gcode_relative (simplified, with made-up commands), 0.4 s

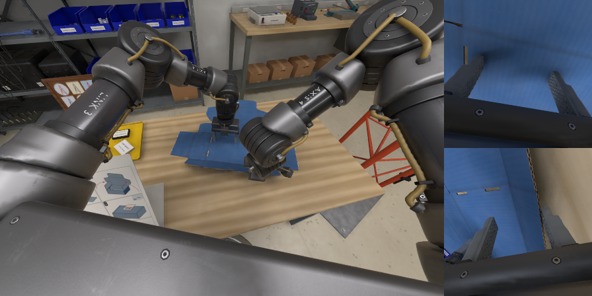R 420 -58 59, 42 1 -91, -91 -2 -42, 60. L 570 77 15, 1 0 -100, 3 -100 0, 90. Base. Head 10 54. Camera 117 13 559, 59 10 -80, 17 -98 0

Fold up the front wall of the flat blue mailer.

T1 G91 G1 X29.5 Y1.2 Z22.7 A0.0 B0.0 C0.0 S59.6
T2 G91 G1 X0.0 Y0.0 Z0.0 A0.0 B0.0 C0.0 S90.0
